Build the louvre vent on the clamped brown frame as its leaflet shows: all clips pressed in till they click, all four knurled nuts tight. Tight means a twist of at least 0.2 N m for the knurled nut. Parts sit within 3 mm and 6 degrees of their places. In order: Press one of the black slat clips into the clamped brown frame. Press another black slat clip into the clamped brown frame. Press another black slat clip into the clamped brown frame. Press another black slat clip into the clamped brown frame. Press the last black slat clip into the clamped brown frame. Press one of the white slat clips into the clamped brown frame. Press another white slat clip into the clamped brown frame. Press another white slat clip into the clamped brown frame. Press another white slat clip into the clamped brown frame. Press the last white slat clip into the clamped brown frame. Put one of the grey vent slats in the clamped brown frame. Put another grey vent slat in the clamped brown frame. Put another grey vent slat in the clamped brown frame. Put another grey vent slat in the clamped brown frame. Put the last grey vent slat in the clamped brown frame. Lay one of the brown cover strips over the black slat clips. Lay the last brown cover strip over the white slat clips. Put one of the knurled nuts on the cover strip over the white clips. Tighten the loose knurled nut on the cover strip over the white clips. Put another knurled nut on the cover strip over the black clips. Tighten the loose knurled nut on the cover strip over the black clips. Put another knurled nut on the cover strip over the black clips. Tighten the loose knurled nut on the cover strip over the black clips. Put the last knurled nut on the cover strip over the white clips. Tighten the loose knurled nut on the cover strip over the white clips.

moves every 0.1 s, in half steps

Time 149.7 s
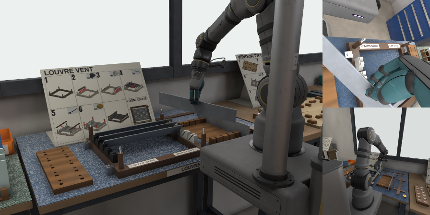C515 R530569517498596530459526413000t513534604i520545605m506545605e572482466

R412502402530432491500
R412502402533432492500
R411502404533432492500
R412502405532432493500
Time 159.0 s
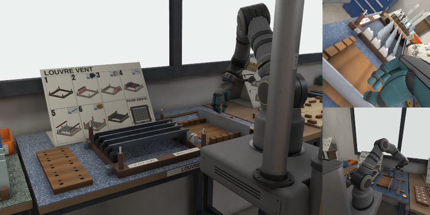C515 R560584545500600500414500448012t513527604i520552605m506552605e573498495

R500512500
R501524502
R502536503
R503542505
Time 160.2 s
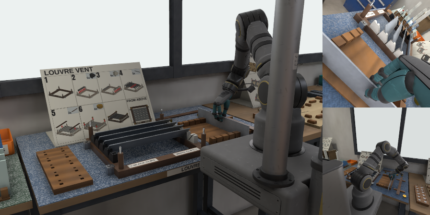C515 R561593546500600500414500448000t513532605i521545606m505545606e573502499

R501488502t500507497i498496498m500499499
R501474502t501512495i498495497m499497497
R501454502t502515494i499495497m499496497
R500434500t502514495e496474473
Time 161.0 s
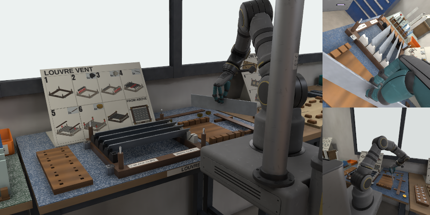C515 R559573544500600502416501445000t512532604i520541605m505545605e573494491

R434452417523454494500
R418478396527442494500
R410492385530434491500i499498498m499495497
R408498381530432491500
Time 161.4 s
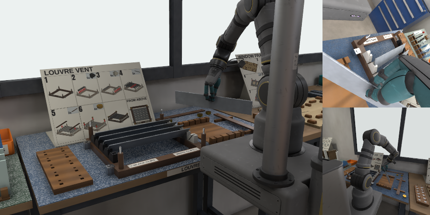C515 R546568528501598518438515423000t512532604i520541605m505545605e573485475

R408500381530432491500
R408502381532432493500
R408502381532432493500
R409502380532432493500
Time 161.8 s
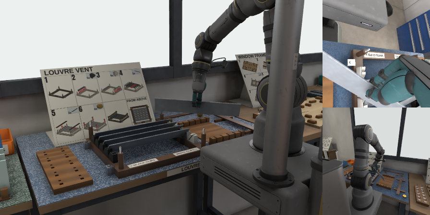C515 R531569509495593535472533410000t512532604i520542605m505545604e576480461

R409502380532432493500
R410502382532432493500
R410502382532432493500
R412502384532432493500
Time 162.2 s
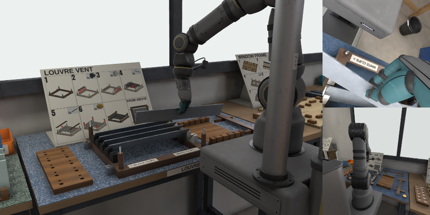C515 R515569490483586548509550414000t512532604i520542605m505545604e577480454

R416504390532434493500
R423508400529438493500
R440524422521454495500
R459540446512470497500
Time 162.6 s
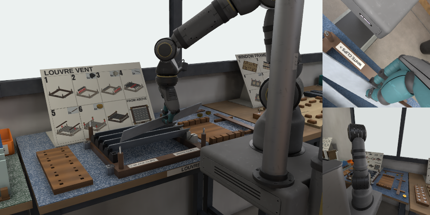C515 R503571474470579553537561430000t512533604i520542605m505545604e573480453

R478548471506484498500
R492544488
R499530498
hold
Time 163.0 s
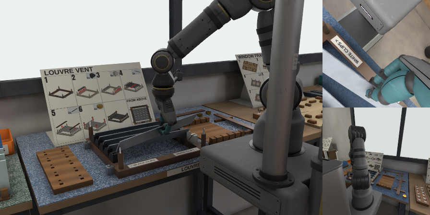C515 R501578472468578553541562433000t512533604i520542605m505545604e567481455

hold
hold
hold
Rt504514495i499497498
hold
R502498503
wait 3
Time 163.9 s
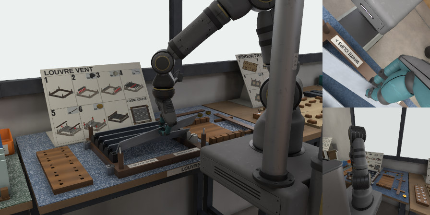C515 R501578472468578553541562433000t512533604i520542606m505545604e567481455

R501500502502504506500
R501502502502508511500
R503506501503512515500
R504508502502514518500
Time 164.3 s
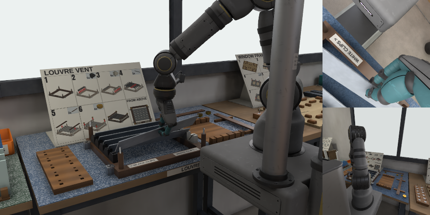C515 R501579472467576555535565432000t512533604i520542606m505545604e568481455

R504508502502514518500
R502508503501512516500
R501506502501508512500
R501502502
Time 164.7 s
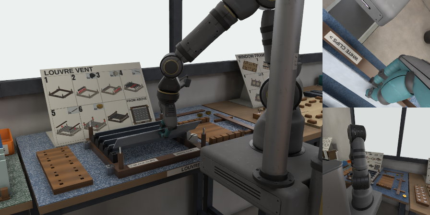C515 R501580472464573559525568431000t512533604i520542606m505545604e570481454

hold
R501498502500500500500
hold
hold
R503506501
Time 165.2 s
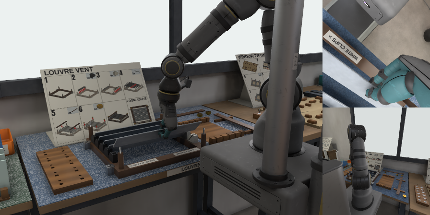C515 R501580472464572559524568431000t512533604i520542606m505545604e571481454

R502514499499500503500
R503520498
R502522499
R503520501
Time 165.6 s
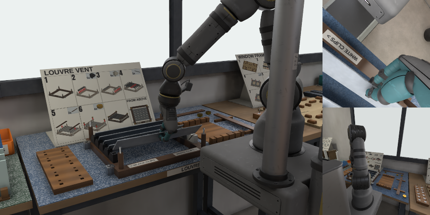C515 R501583472463572559523569431000t512533604i520542606m505545604e569481454

R501520504
R497516507
R497512509
R496508508
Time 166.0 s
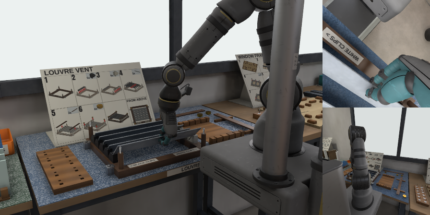C515 R501586472463572559523568431000t512533604i520542606m505545604e567481455

hold
R499500503
hold
hold
R506498506498502501500
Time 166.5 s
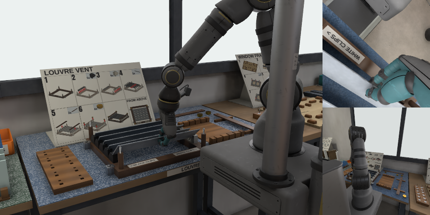C515 R500587473463572559523568431000t512533604i520542606m505545604e566482456

R508498509498504501500
R505500511502506499500
R500504510503506498500
R494506509502504496500
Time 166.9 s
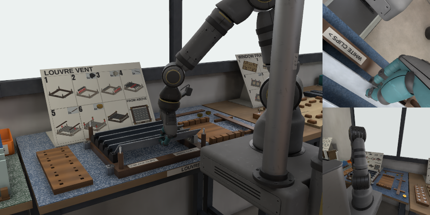C515 R501587474464572560521569431000t512533604i520543606m505545604e566482456

R492510510502504496500
R492512513
R490516514502504496500
R490518517
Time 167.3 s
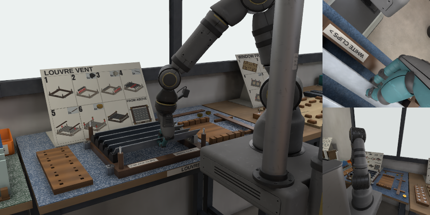C515 R499589476467572561521569431000t512533604i520543606m505545604e563483458

R490518517
R493514514
hold
hold
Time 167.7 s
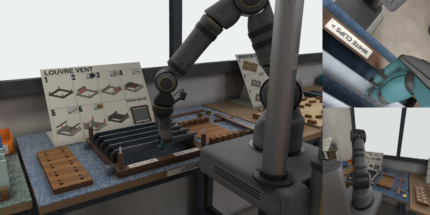C515 R498592478468572562522569431000t512533604i520543606m505545604e559484459

hold
Rt502510497i500499500m500496499
Rt501503499m500499500
Rt500499500i500501500m500501500
Rt500499500
Rt500498500i500502501m500502500
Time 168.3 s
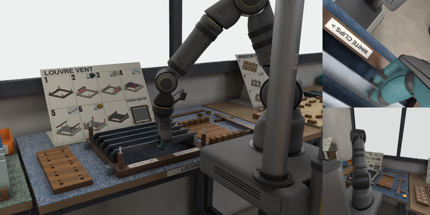C515 R498592478468572562521569431001t512531605i520543606m505547605e559484459

Rt500498500i500504501m500503500
Rt501495500i499508500m500506500
R501500502t501496500i499509499
Ri500509500m500502501
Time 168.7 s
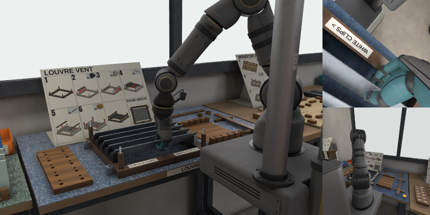C515 R498592478468572562521569431011t513527605i519549606m505552605e559484459

Ri501503500
R503498501
R505492497
R508484490
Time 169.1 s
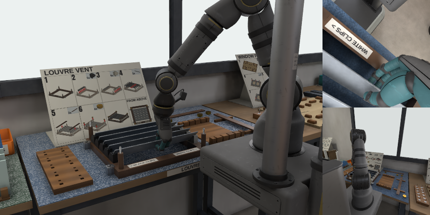C515 R498592478468572562521569431013t513526605i520553606m505552606e559484459

R512470482
R516456477
R515442480m501501500
R510434486
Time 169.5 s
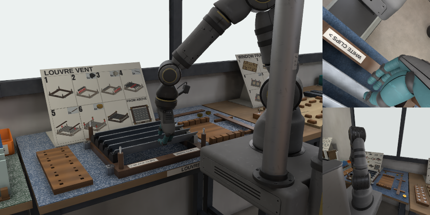C515 R500584474468572562521569431013t513526605i520552606m505552606e565482456

R506442494
R502456499
R501476502
R501488502
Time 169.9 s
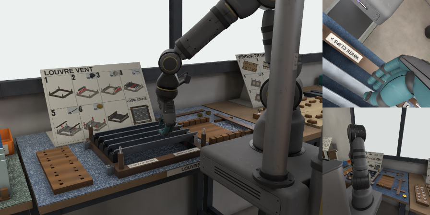C515 R501577473468572562521569431014t513526605i520552606m506553606e571480453

R501496502
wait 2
Rt500499500i500502500m499499499
Rt500492502i500511502m499494495
Rt499479502i498524502m499485480
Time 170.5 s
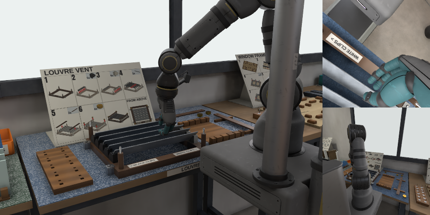C515 R501577473468572562521569431016t513524605i520556606m505550604e571480453

Rt500469500i496530499m500484466
Rt500472497i496525496m501492466
Ri495514496
Ri496506498m500501491
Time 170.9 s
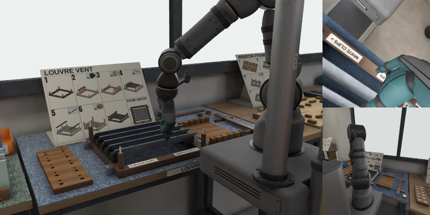C515 R501577473468572562521569431056t512493604i515587605m505536566e571480453

hold
hold
R504498507497504502500t500507500i499495501
R509498513492512503500t501511497i500490499
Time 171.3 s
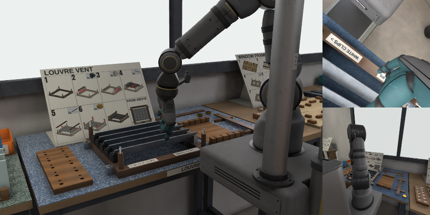C515 R501577473468572562521569431057t512492604i513588604m505536563e571480453

R518496524485524503500t500513492i500487493
R528496534476538504500t500513487i500486486
R537494545468550507500t500511490i500490489
R544492555462558509500t500508495i500493495
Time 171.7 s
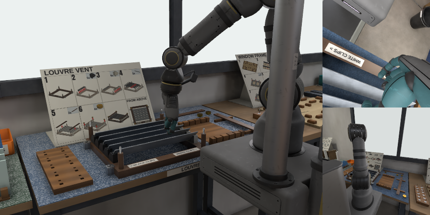C515 R506577479479579557502559419029t513511592i513568592m505536563e574480453

R548492560461564510500t500501499i500499500m500500499
R549492561458566509500t500502499i500500499
R550492563458568509500t500502499i500499499
R550492563458566509500t500504498i501496498
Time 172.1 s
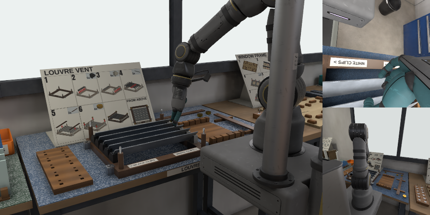C515 R514576488494591542468538413025t513513591i513567592m505536562e576480455

R551492565458566509500t500502499i500498500
R551494565458566509500i500498500
R554496565458566509500t500503499i500496499m500500498
R557498566460566508500t500498500i500499500m500501500
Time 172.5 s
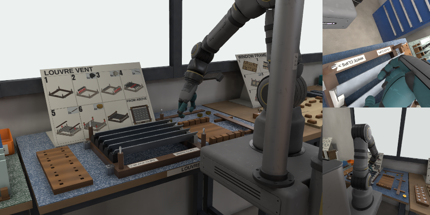C515 R523575498500598520435515425021t513516590i514562591m505536561e576480458

R560498568460564508500t500501500i500497500
R565500574464560507500t501499501i500501501m500500501
R581502590475542505500
R599506607487524502500t500499500
